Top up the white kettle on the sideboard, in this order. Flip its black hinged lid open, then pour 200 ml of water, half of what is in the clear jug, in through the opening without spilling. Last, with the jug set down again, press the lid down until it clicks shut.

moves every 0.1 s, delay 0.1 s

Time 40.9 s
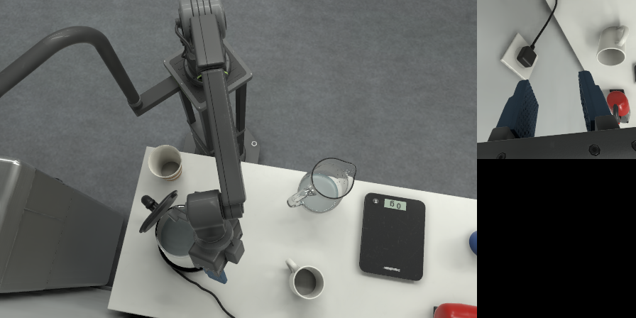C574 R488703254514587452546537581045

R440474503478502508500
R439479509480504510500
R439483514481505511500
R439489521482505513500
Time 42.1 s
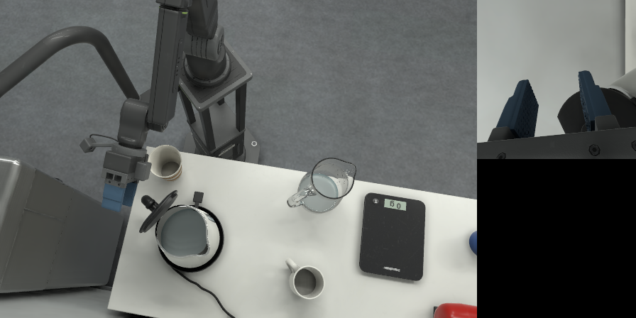C574 R436708286476535410513593533045

R520506513491494506500
R513500505494496503500
hold
R501500500
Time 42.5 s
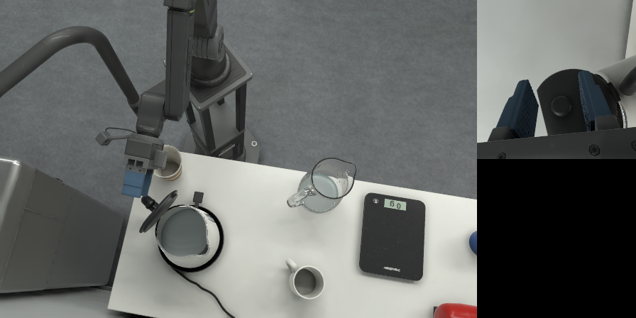C574 R443711291479524405503597524045

R500500500500500500500
hold
R500500499
R503501495501498499500
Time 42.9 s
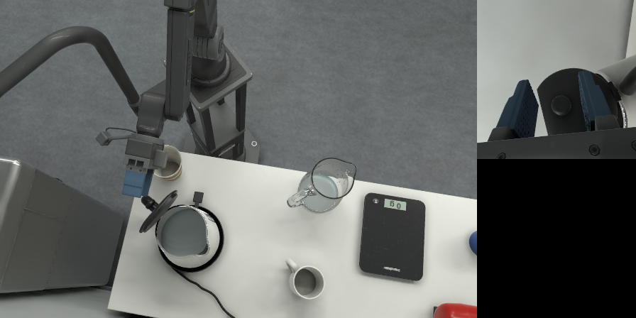C574 R443711291479524405503597524045

R507503491502497499500
R510503489503496499500
R510503488503495498500
R509502490502496498500
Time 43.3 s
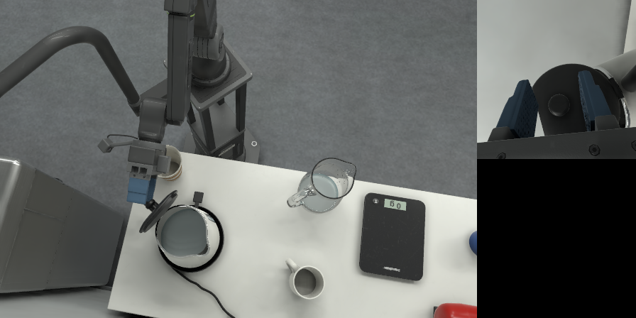C574 R446712287484527405503596527045

R507502493501497499500
hold
hold
R500500500
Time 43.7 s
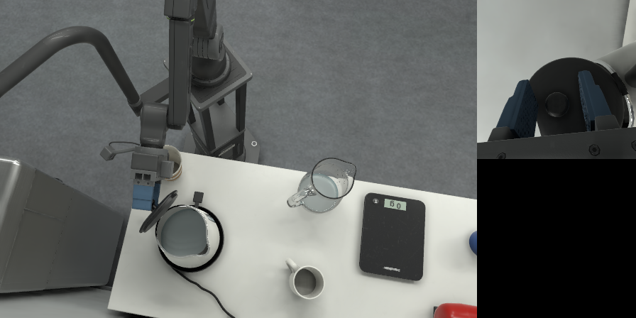C574 R448712285488529405504596529045

hold
R500500500500500500469
hold
hold
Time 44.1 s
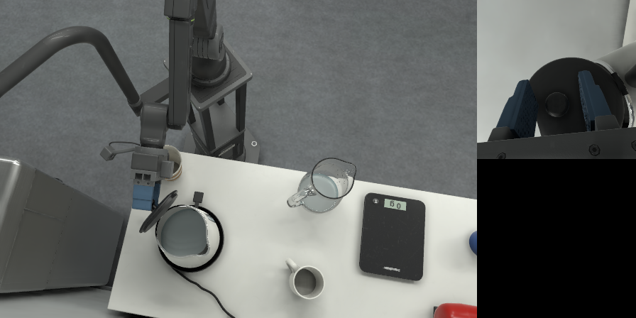C574 R448712285488529405504596529045

hold
hold
hold
hold
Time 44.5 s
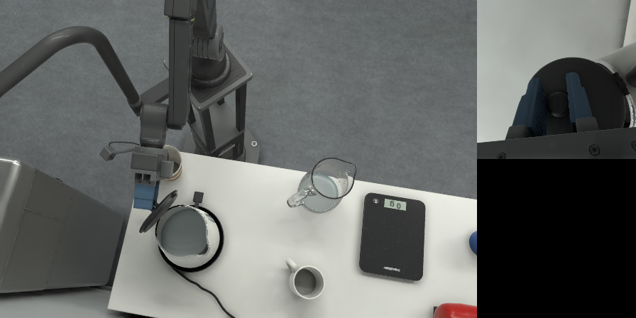C574 R448712285488528405504596528023

hold
hold
hold
R502501498502498502500
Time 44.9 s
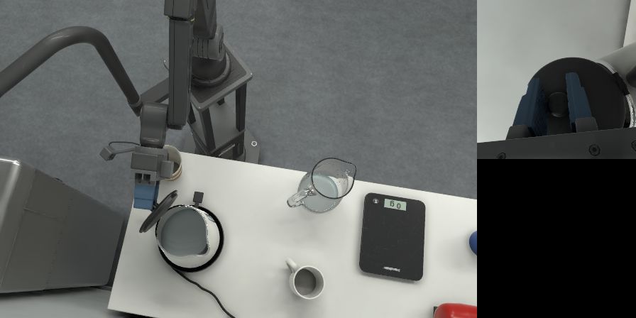C574 R448712285488528405504596528023

R504500496504496505500
R507500494506493508500
R509500492508491510500
R511501491510490512500
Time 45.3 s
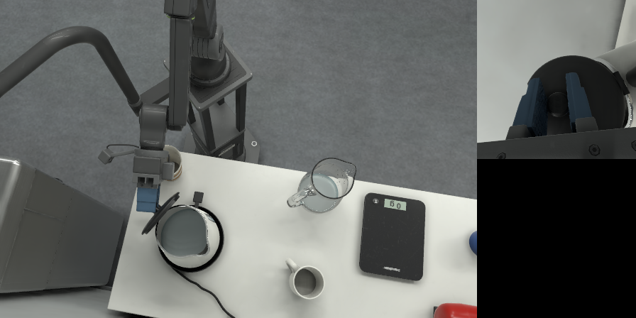C574 R450712283492534406494594535023

R511502491511490512500
R511503491511490512500
R510504491512491512500
R510505492513492512500
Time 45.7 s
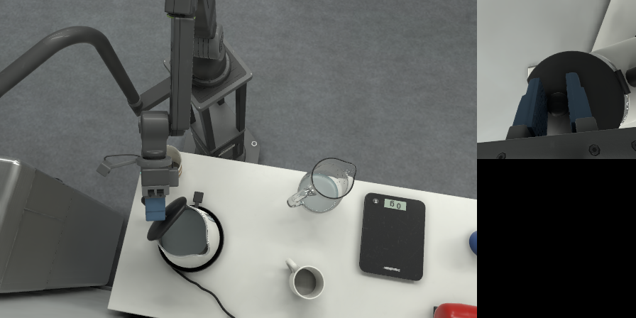C574 R454712279497549413473584548023

R510506492513494512500
R510507493514495512500
R510507493514496512500
R509508493513497513500
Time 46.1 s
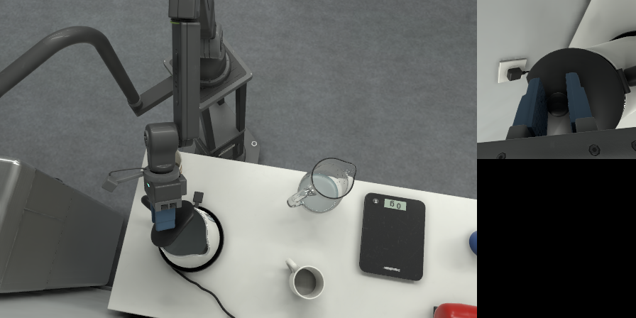C574 R458714276494565425456566561023

R508509494513498514500
R508509494512498514500
R507510495512499514500
R507510495511499515500
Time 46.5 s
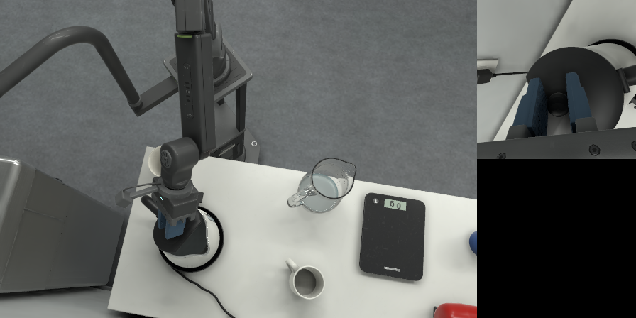C574 R462718273481576438444543571023

R506510496510499515500
R505509496509499513500
R504508497507499511500
R503506498505499509500
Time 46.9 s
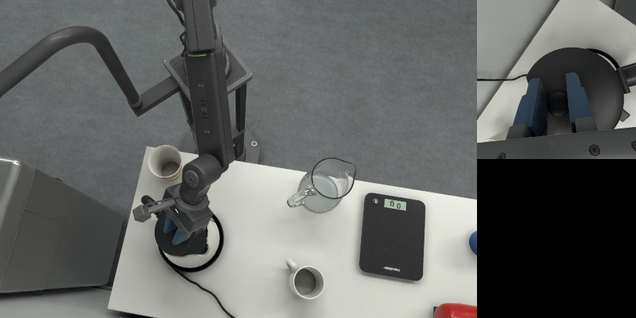C574 R464721271466579449438521575023

R502505498503499506500
R502504499502499505500
R502504499502499504500
R501503499502499503500
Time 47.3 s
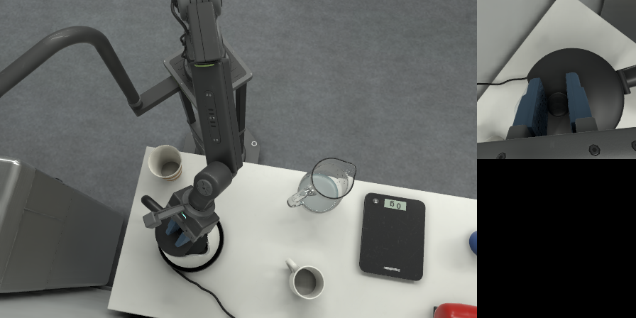C574 R465723271456578455436508576023

R501504499502499503500
R501506499501499504500
R501507500501499503500
R500506500501499501500
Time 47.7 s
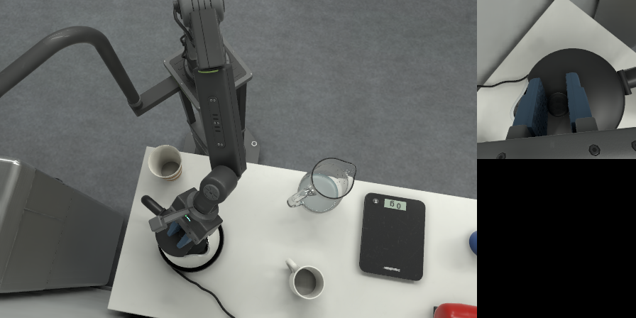C574 R465725270452576457435502576023

hold
hold
R500500500500500500500
hold
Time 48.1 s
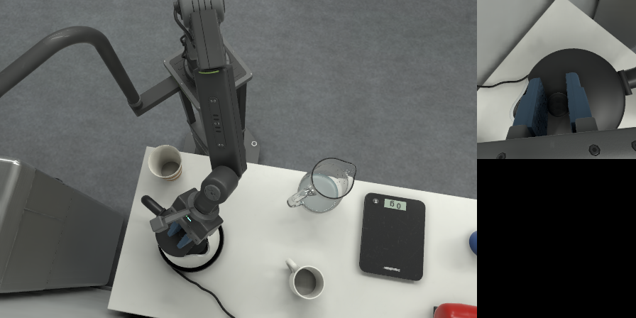C574 R465725270452576457435502576023

hold
hold
R500500500500500500540
R500500500500500500540
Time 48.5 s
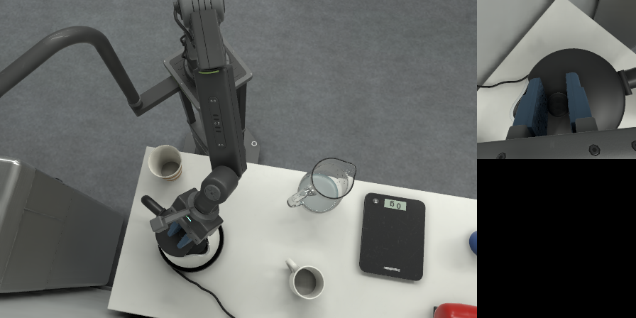C574 R465725270452576457435502576023

R500500500500500500540
R500500500500500500540
R500500500500500500539
hold
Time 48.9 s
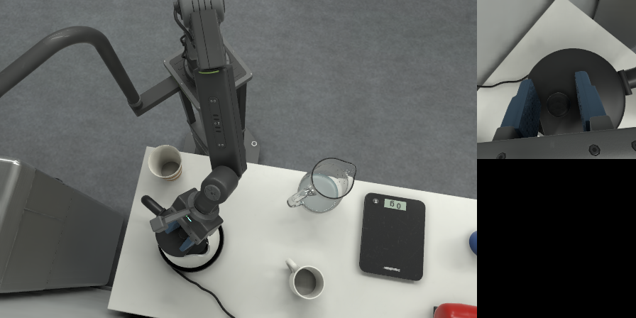C574 R465725270452576457435502576044

hold
hold
hold
hold
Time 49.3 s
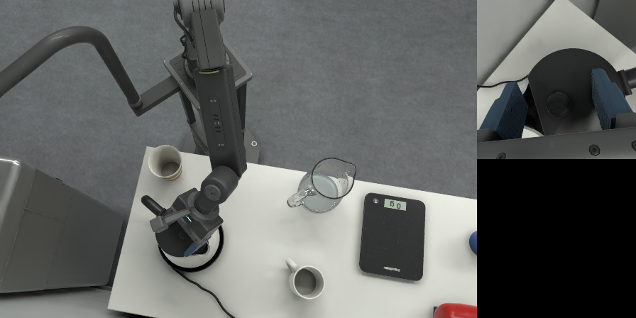C574 R465725270452576457435502576070

hold
hold
hold
hold
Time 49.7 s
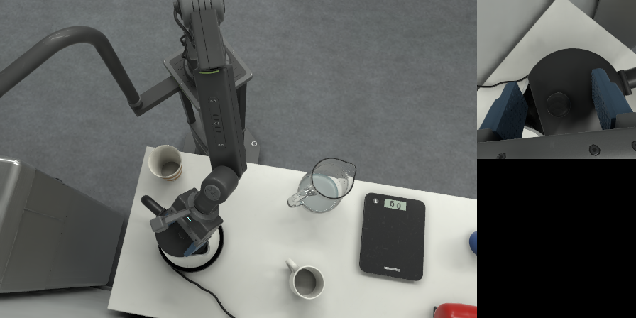C574 R465725270452576457435502576070

R500499500
R500495500501500500500
R500489501
R501480501
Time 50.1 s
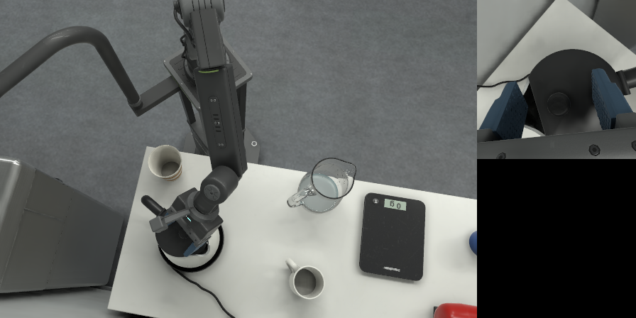C574 R465724270452577457435501576070

R502470502
R503461503
R505457504
R505459504
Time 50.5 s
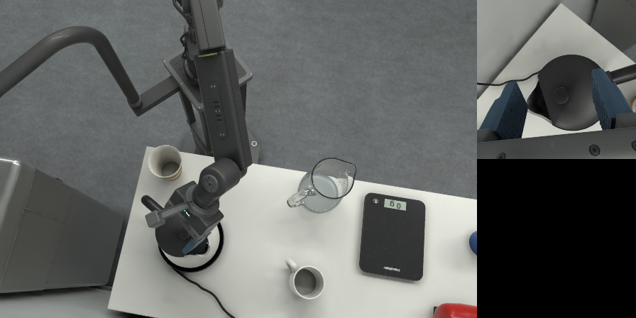C574 R466710271452577457435501576070

R504463504
R503470503
R503479502
R502489501
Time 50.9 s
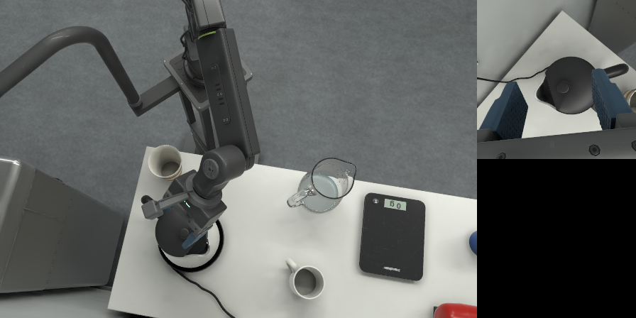C574 R468696273452577457435501576070

hold
hold
hold
hold
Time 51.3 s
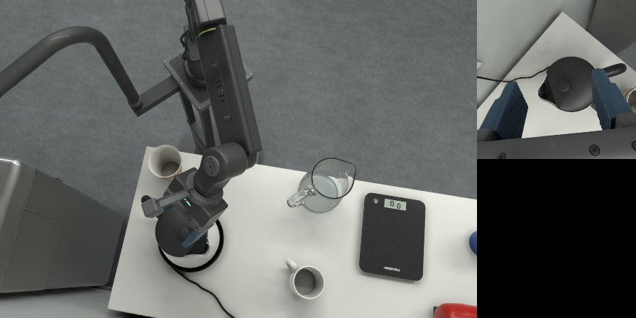C574 R468694273452577457435501576070

hold
hold
hold
hold
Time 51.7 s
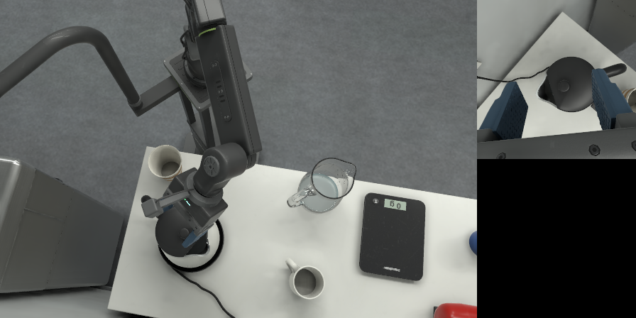C574 R468694273452577457435501576070

hold
hold
hold
hold
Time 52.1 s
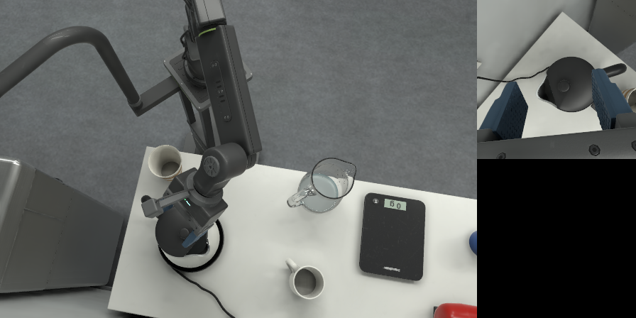C574 R468694273452577457435501576070

hold
hold
hold
hold
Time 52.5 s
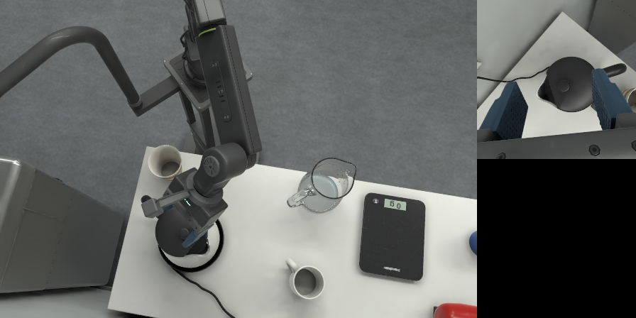C574 R468694273452577457435501576070

done
